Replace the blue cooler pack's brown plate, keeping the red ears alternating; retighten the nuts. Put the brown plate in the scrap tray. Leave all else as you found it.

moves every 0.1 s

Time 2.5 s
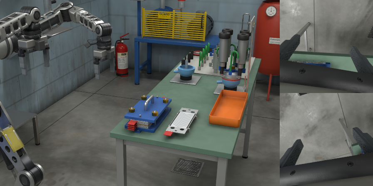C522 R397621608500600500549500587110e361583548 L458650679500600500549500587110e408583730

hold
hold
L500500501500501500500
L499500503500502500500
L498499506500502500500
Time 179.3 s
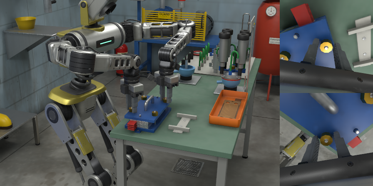C522 R491671623500600500565500424033e450600566 L528671649500600500571500430033e556603714

R500500500501441500500e500498500 L500500500500442500500e499500500
R500500500500441500500 L500500500500442500500
R500500500500441500500 L500500500500441500500
R500500500500442500500 L500500500500441500500e500500500
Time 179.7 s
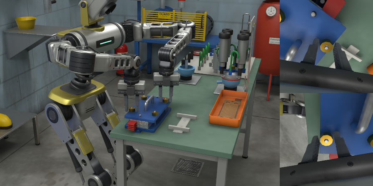C522 R491671623500600500600500504033e450599566 L528671649500600500599500511033e556604714

R500500500500442500500 L500500500500441500500
R500499500500441500500e500497500 L500500500500442500500
R500500500501441500500 L500500500500442500500
R500500500501446500500 L500500500500445500500
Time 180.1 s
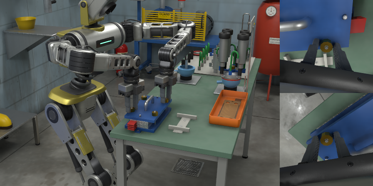C522 R490671623500600500560500580033e450599566 L528671649500600500554500584033e556604714

R500500500500467500500 L500500500500466500500e500498500
R500500500499492500467 L500500500499492500467
R500500501500523500500 L500500500500523500500
R500500500500547500500e500499500 L500500500500548500500
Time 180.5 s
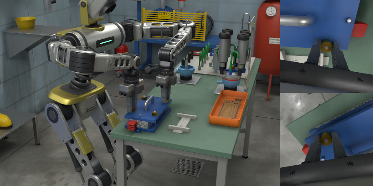C522 R491671623500600500565500576024e450599566 L528671649500600500559500581024e556603714

R500500500500557501500 L500500500500557500500
R500500500500559500500 L500500500500558500500
R500500500500559500500e500499500 L500500500500559500500e499498500
R500500500500559500500 L500500500500559500500
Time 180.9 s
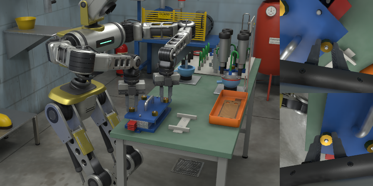C522 R491671623500600500600500496024e450599566 L528671649500600500600500505024e556603714

R500500500500559500500 L500500500500559500500
R500500500500558500500 L500500500500559500500e500498500
R500500500500558500500 L500500500500559500500
R500500500499559501500e502499501 L500500500500559500500
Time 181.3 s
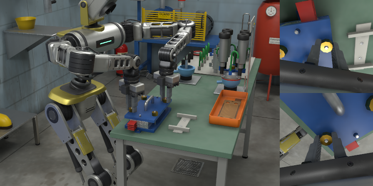C522 R490671623500600500560500420024e450600565 L528671649500600500566500424024e556603714

R500500500500559501500 L500500500500558500500
R500500500500559500500 L500500500500558500500e500498500
R500500500500559500500 L500500500500559500500
R500500500500559500500e500499500 L501500500500559500500
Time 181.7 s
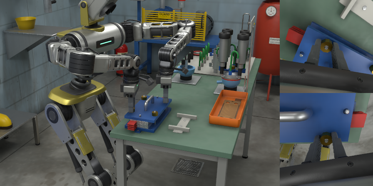C522 R490671623500600500474500403024e450600565 L528671649500600500482500402024e556603714

R500500500499558500500 L501500500500559499500
R500500500499558500500 L501500500500559499500
R500500500500559501500 L500500500500558500500e500498500
R500500500500559501500 L500500500500558500500
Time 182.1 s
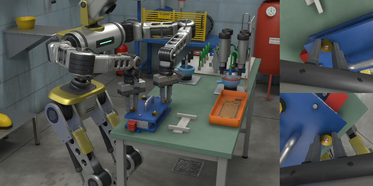C522 R491671623500600500414500450024e450601565 L528671649500600500418500443024e556603714

R500500500499559501500e502499501 L500500499500559500500
R500500499499555501500 L500500499500555500500
R500500500500534501500 L500500499500534500500
L500500500500512500500
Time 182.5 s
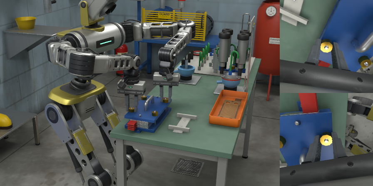C522 R491671623500600500402500522024e450601565 L528671649500600500401500514024e556603714

hold
hold
R500500499500475500510 L500500499500475500510e500497499
R500500499500450500509 L500500499500450500509
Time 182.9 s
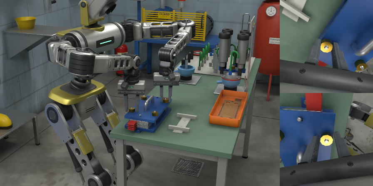C522 R491671623501600500400501496034e450601565 L528671649500600500401500489033e556602714

R500501500500442501500 L500500499500442500500
R500501500500442501500 L500501501500441500500e500499501
R500500501500442500500e501497501 L500500501500441500500
R500499500500441500500 L500499500500441500500
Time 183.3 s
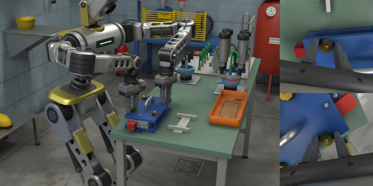C522 R491671623500600500440500420033e450600566 L528671649500600500447500415033e556602714

R500499500500441500500 L500499500500441500500
R500500500501441500500 L500501500500441500500
R499500500501441500500e499497499 L500501500500442500500e499499500
R500500500500442500500 L500500500500442500500
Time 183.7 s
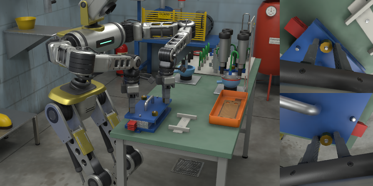C522 R491671623500600500526500403033e450600566 L528671649500600500533500406033e556603714

R500500500500442500500 L500500500500441500500
R500500500500441500500 L500500500500441500500
R500500500500441500500e500497500 L500500500500441500500e500499499
R500500500500441500500 L500500500500442500500
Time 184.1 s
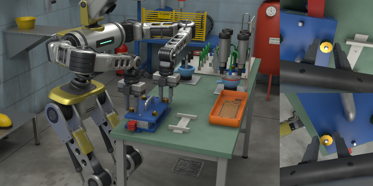C522 R491671623500600500592500460033e450599566 L528671649500600500595500467033e556603714

R500500500501442500500 L500500500500442500500
R500500500501442500500 L500500500500441500500e500500500
R500500500500441500500 L500500500500441500500
R500500500500441500500e501496501 L500500500500442500500
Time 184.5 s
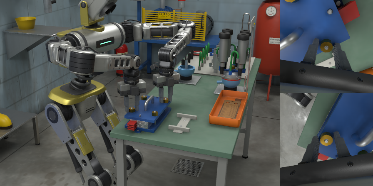C522 R491671623500600500588500547033e450600566 L528671649500600500585500553033e556604714

R500500500500441500500 L500500500500441500500
R500500500500446500500 L500500500500445500500e500499500
R500500500500467500500 L500500500500466500500
R500500500500492500467 L500499500500493500467
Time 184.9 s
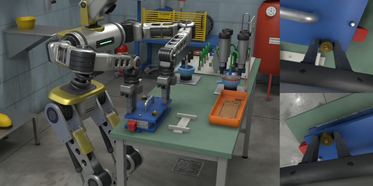C522 R491671623500600500544500590032e450599566 L528671649500600500537499593028e556604714

R500500500500523500500 L500500500500524500500
R500500500500548500500 L500500500500547500500
R500500500500557500500e500499499 L500500500500557500500e499498502
R500500500500558500500 L500500500500559501500
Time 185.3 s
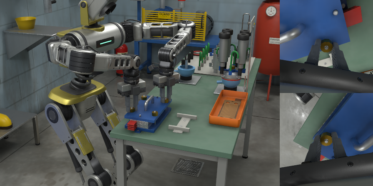C522 R491671623500600500591500540024e450599566 L528671649500600500588500547024e556604714

R500500500500559500500 L500500500500559501500
R500500500500559500500 L500500500500558500500e500498500
R500500500500559500500 L500500500500558500500
R500500500500559500500e500499500 L500500500500559500500
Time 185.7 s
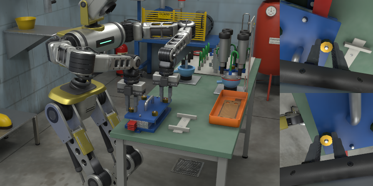C522 R491671623500600500588500453024e450600565 L528671649500600500592500461024e556603714

R500500500500558501500 L500500500500559500500
R500500500500558501500 L500500500500559500500
R500500500500559500500e500500500 L500500500500559500500e499498499
R500500500500559501500 L501500500500558500500
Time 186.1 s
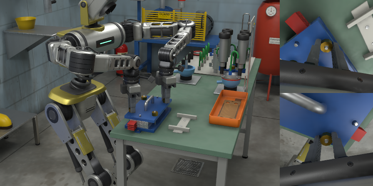C522 R491671623500600500519500402024e450600566 L528671649500600500526500404024e556603714

R500500500500559501500 L501500500500558500500
R500500500500559500500 L501500500500559500500
R500500500500559500500e501499501 L501500500500559500500e499497499
R500500500500558501500 L501500500500559500500
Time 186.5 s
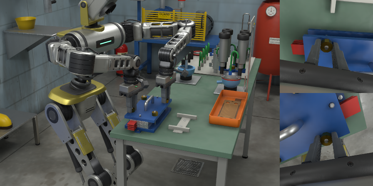C522 R491671623500600500435500424024e450600565 L528671649500600500441500419024e556603714

R500500500500558501500 L501500500500559500500
R500500500500559501500 L501500499500558500500
R500500500500559501500e501500500 L500500499500558500500e499497498
R500500500500555501500 L500500499500555500500
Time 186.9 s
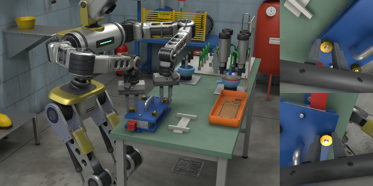C522 R491671623500600500400500503024e450601565 L528671649500600500400500495024e556603714

R500500500500534501500 L500500499500534500500
L500500499500512500500
R500500500500502501500
hold
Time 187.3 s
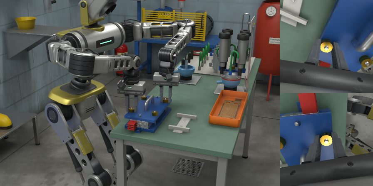C522 R491671623501600500403500523024e450601565 L528671649500600500401500515024e556602714

hold
R500500500500479501510 L500500499500478500510
R500500500500458501509 L500500499500457499509
R500500500500451501500e501497501 L500500500500451500500e500499498
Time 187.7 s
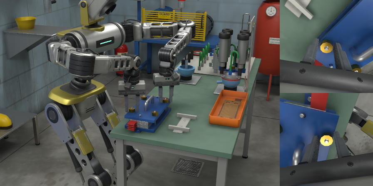C522 R491671623500600500402500482033e450601565 L528671649500600500403500474033e556603714

R500500500500450500500 L499500501500451500500
R500500500500451500500 L500500501500451500500
R499500500500451500500 L500500500500451500500e500501500
R500500500500451500500 L500500500500451500500
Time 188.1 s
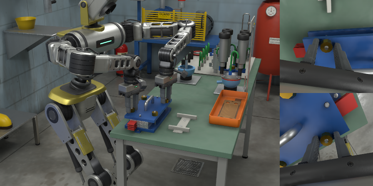C522 R491671623500600500441500420033e450601566 L528671649500600500447500415033e556603714

R500500500500451500500 L500500500500451500500e500498500
R500500500500451500500 L500501500500450500500
R500500500501450500500e500496501 L500500500500450500500
R500500500501450500500 L500500500500451500500
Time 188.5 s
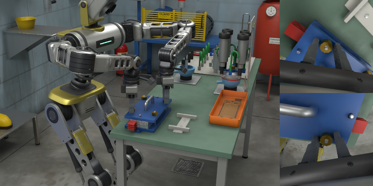C522 R491672623500600500512500401033e450600566 L528671649500600500520500402033e556603714

R500500500500454500500 L500500500500455500500
R500500500500472500500 L500500500500472500500e500499500
R500500500500494500467 L500500500500494500467
R500500500500520500500 L500500500500519500500
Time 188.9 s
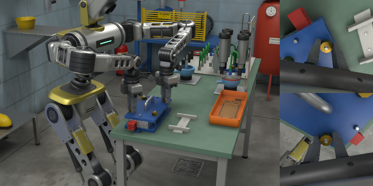C522 R491671623500600500540500408025e450600566 L528671649500600500546500411024e556603714

R500500500500540500500 L500500500500539500500
R500500500500548500500 L500500500500548500500e500499500
R500500500500549500500 L500500500500550500500
R500500500500549500500e500499500 L500500500500550500500
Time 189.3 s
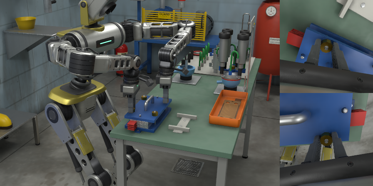C522 R491671623500600500469500405025e450601565 L528671649500600500476500403024e556603714

R500500500499549500500 L500500500500549500500
R500500500499549500500 L500500500500549500500
R500500500500550500500 L500500500500549500500e500497500
R500500500500550500500 L500500500500549500500
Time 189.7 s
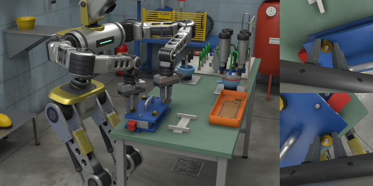C522 R491671623500600500412500452025e450601565 L528671649500600500416500445024e556603714

R500500500500549501500e501499501 L500500500500549500500
R500500500500549501500 L500500500500549500500
R500500500499546501500 L500500500500546500500e500498500
R500500500500528501500 L500500500500529500500
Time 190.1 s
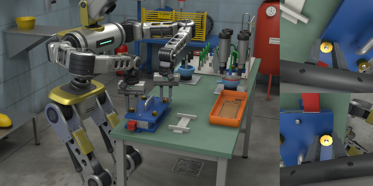C522 R491672623500600500402500519025e450601565 L528671649500600500401500511024e556602714

R500500500500510500500
hold
L500500500500500500500
R500500500500496500510 L500500500500497500510
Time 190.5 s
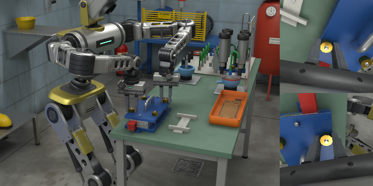C522 R491672623500600500402500522025e450601565 L528671649500600500401500514024e556602714

R500500500500478500508 L500500500500478500508
R500500500500459500500 L500500500500458500500
R500500500500450500500 L500500500500451500500e500499500
R500500500500449500500 L500500500500449500500
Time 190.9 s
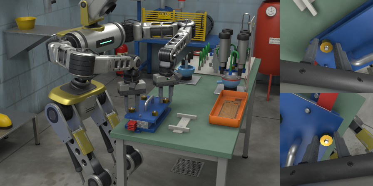C522 R491671623500600500408500462033e450601565 L528671649500600500411500455034e556603714

R500500500500449500500e501496501 L500500500500449500500
R500500500500449500500 L500500500500449500500
R500500500500449500500 L500500500500449500500e500499500
R500500500500448500500 L500500500500449500500
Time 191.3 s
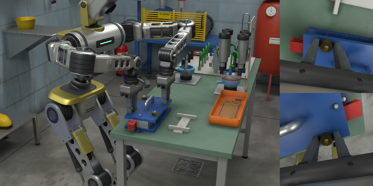C522 R491672623500600500462500408033e450600566 L528671649500600500469500405032e556603714

R500500500500448500500 L500500500500449500500
R500500500500450500500 L500500500500448500500
R500500500500456500500e500497500 L500501500500448500500e500499499
R500500500500465500500 L500500500500453500500
